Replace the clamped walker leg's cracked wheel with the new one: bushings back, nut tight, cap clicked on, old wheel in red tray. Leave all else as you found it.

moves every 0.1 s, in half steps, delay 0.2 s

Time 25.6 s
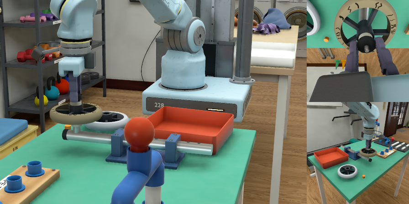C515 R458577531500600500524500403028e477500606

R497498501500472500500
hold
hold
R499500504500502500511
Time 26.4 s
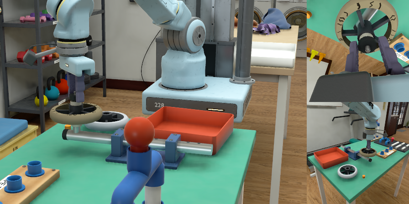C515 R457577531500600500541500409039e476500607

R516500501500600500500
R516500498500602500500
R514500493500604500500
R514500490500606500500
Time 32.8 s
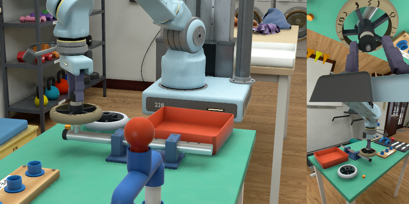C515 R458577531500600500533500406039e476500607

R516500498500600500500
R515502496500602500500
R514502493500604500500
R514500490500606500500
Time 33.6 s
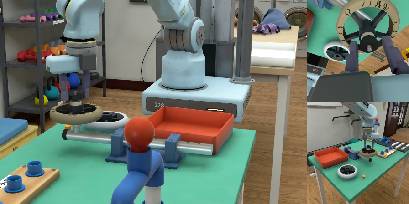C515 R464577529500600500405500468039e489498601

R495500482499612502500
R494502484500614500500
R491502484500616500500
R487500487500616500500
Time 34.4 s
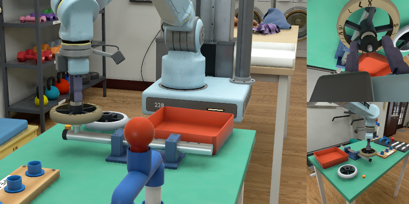C515 R460577523500600500484500599039e499505591

R481500507500616500500
R483500511500616500500
R487500513500618500500
R492500516500618500500
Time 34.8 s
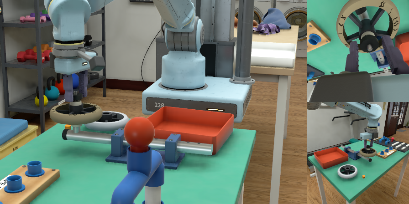C515 R456577524500600500575500567039e502508588

R493502517499616502500
R497500519499616502500
R501500520500618500500
R506500516500600500461
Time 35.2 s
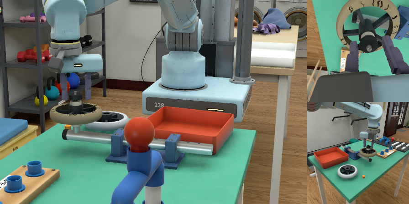C515 R455577527500600500600500494039e508509586

R508500506500556500500
R507500497500502500500
R501500491500444500500
R497500486500400500500
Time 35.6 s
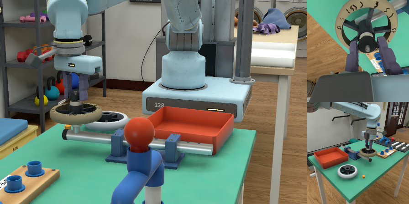C515 R456577529500600500591500458029e513510585

R500500486500382500500
R503500485500380500500
R506500484500382500500
R509500487500384500500
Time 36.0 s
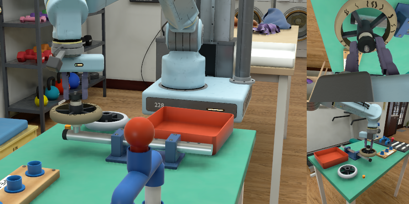C515 R456577526500600500595500532028e506508588

R512500489500382500500
R513500492500382500500
R513500494500384500500
R516500498500382500500
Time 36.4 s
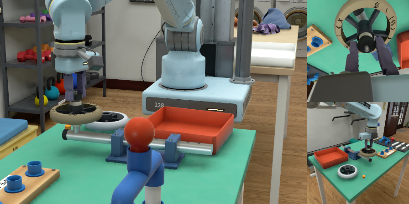C515 R458577524500600500524500597028e501506590

R516500501500382500500
R514500504500382500500
R513500506501386498500
R511500509501388498500
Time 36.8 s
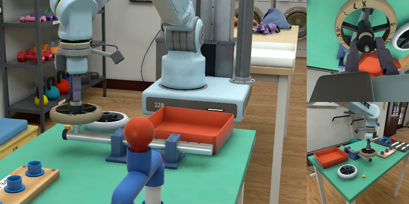C515 R461577524500600500449500586028e497502594

R509500511500388500500
R507500512500388500500
R503500514500386500500
R500500514500390500500
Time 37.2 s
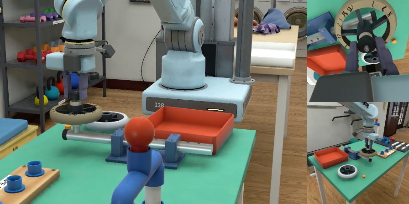C515 R463577527500600500400500507028e492499598

R497500512500392500500
R495500511500392500500
R492500509500392500500
R490500508500392500500
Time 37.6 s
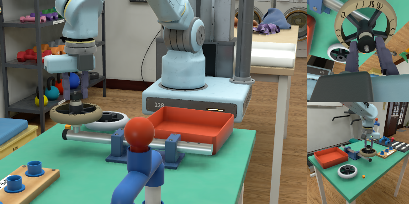C515 R462577530500600500427500432028e486498602

R489500505500394500500
R488498504500394500500
R487498501500396500500
R487496498500400500500
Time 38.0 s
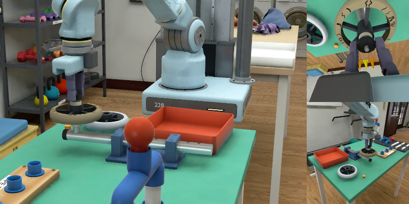C515 R459576531500600500498500400028e480499605

R488496497500402500500
R492496497500436500500
R497500498500478500500
R500500500
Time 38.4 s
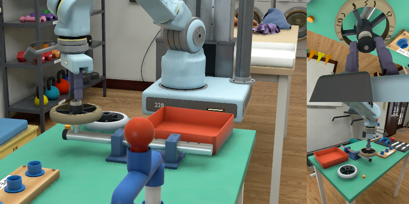C515 R457576530500600500551500414028e475501607

hold
R500498500
R500482500
R502464501500504500500
R518464509500536500500e533470505
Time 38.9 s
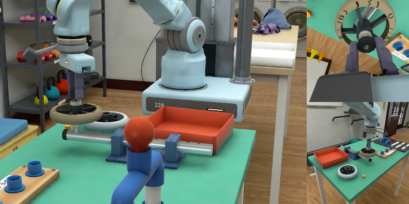C515 R457574530500600500552500415028e476500607

R535478519500574500500e552456506
R550492526500590500500e567452504
R552504530500592500500e573454503
R555516529500590500500
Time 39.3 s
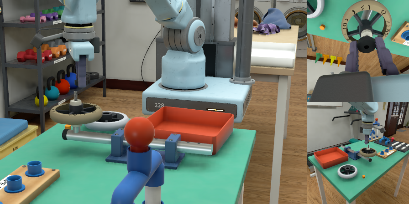C515 R464569534500600500509500400028e486492608

R553526528500590500500
R550534526502592501500
R547542524502594501500
R543548522500596500500
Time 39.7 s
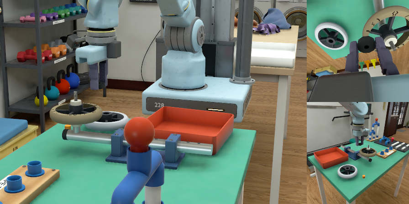C515 R475575540500600500443500418028e498486609

R535556519500596500500
R529564514500598500500
R521570512500600500500
R515572510500602500500
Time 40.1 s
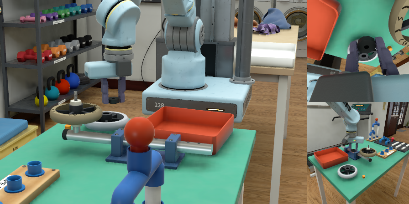C515 R483587545500600500403500477028e506486605

R508564506500570500500
R503552502
R502544501500504500500
R502542501
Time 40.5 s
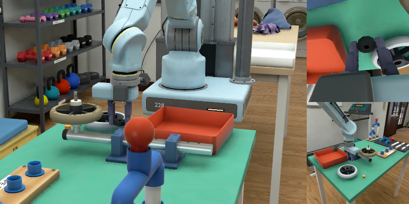C515 R486601546500600500404500527028e510492598

R500532500
R500518500
hold
hold
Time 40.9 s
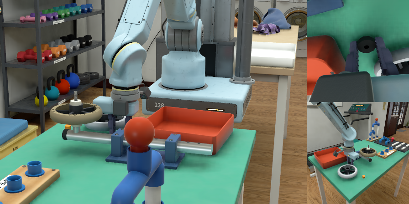C515 R486608546500600500404500527028e509496595

R500500500500500500511
hold
hold
hold
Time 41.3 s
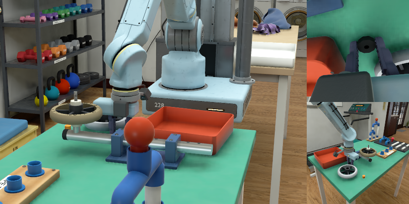C515 R486608546500600500404500527039e509496595

hold
R501496498
R504492498
R506478499
R503462499500500500503
